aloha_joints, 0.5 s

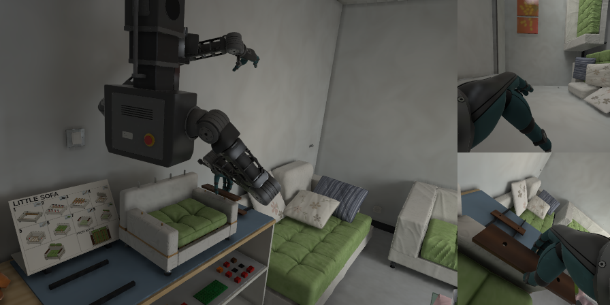R joints 24 40 -62 126 4 -92 78, 409 -120 276, -1 0 -100, 98 -21 -1, 44, tips 15 18 124, 21 78 125, 4 78 125, -13 78 122. L joints 133 -8 -84 68 57 -89 20, 530 -138 912, 67 51 -54, -71 65 -27, 96, tips 15 12 123, 21 -106 124, 4 -106 125, -13 -107 122. Torso joints 585. Base. Camera -911 -766 864, 88 41 -25, 44 -89 9
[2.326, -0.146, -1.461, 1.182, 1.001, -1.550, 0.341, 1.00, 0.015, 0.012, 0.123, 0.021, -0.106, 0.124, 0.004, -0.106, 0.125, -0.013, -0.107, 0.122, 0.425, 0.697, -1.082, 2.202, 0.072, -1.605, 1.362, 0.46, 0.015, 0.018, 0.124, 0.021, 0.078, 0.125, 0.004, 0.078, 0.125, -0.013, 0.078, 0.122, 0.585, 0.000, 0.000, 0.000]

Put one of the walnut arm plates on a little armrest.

[2.326, -0.145, -1.462, 1.182, 1.001, -1.549, 0.341, 1.00, 0.015, 0.012, 0.123, 0.021, -0.106, 0.124, 0.004, -0.106, 0.125, -0.013, -0.107, 0.122, 0.426, 0.695, -1.082, 2.201, 0.071, -1.605, 1.362, 0.31, 0.016, 0.043, 0.118, 0.020, 0.062, 0.123, 0.005, 0.071, 0.124, -0.013, 0.074, 0.121, 0.585, -0.154, 0.033, -0.003]
